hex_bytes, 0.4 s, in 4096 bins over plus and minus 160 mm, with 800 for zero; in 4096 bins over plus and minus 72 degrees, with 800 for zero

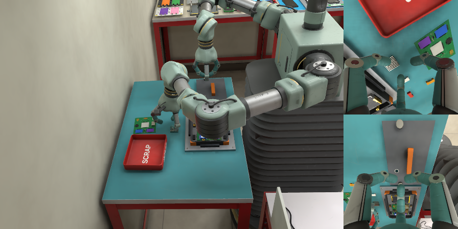R 90 730 1174, 0 100 0, 84 0 -55, 17, tips 0 -16 133, 14 9 133, -14 9 132. L -83 798 954, -18 98 1, -98 -18 5, 46, tips 0 31 133, 27 -15 132, -27 -15 132. Base. Camera 825, -5 62 78, 100 9 0

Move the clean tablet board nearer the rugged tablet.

8057F6804800800800E1D80080080080080080080080080063CA2A7AC8E98087B0AE3800800800800800800800800800800800800
